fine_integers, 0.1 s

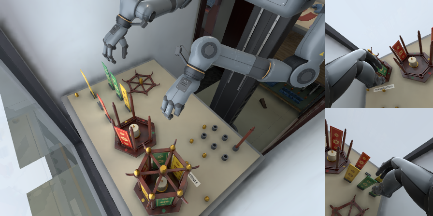R 584 -269 265, -1 1 -100, 100 0 -1, 34, tips 17 22 124, 26 72 125, 6 72 124, -13 41 67. L 569 95 267, 4 0 -100, -97 -26 -4, 26, tips 16 -26 124, 25 -68 125, 6 -68 125, -13 -40 66. Base. Camera 827 353 748, -39 -47 -79, -80 60 4
58353,-26924,26545,-22126,-22097,-38,3387,1678,2160,12378,2582,7209,12459,560,7186,12420,-1314,4061,6650,56863,9492,26736,-24731,18971,-473,2582,1624,-2571,12393,2542,-6799,12492,560,-6807,12463,-1311,-4017,6631,0,0,0

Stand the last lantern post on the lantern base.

58374,-26944,26589,-22134,-22100,-41,3397,1683,2148,12316,2574,7226,12460,560,7194,12417,-1305,4062,6661,53126,12950,26111,-26189,16826,-383,2595,1631,-2594,12397,2536,-6754,12492,560,-6764,12460,-1331,-4035,6622,0,0,4
